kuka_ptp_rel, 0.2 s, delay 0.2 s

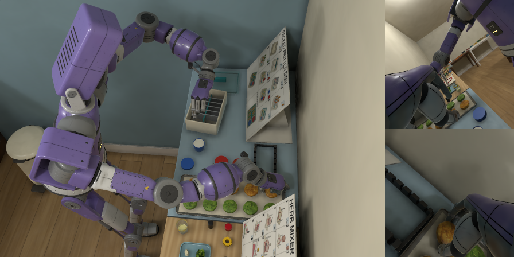R joints 75 8 -60 42 33 -50 32, 672 -68 19, 0 0 -100, 100 9 0, 46, tips 15 16 124, 24 76 125, 6 77 125, -10 41 60. L joints 88 66 -89 94 152 -70 -97, 382 178 178, -11 -49 -87, 19 85 -50, 16, tips 15 -25 124, 15 -69 125, 6 -43 74, -10 -40 66. Torso joints 503. Base. Camera 512 -770 1395, -9 58 -81, 100 5 -8

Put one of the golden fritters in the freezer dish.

R: PTP_REL {A1 0.11, A2 1.56, A3 0.43, A4 4.31, A5 -0.05, A6 -2.89, A7 1.07}
R: GRIP(29.4)
R: SET_thumb({thumb_x -0.1, thumb_y 1.1, thumb_z -0.3})
L: PTP_REL {A1 0.00, A2 0.02, A3 0.00, A4 0.06, A5 -0.01, A6 0.04, A7 0.02}
L: GRIP(15.5)
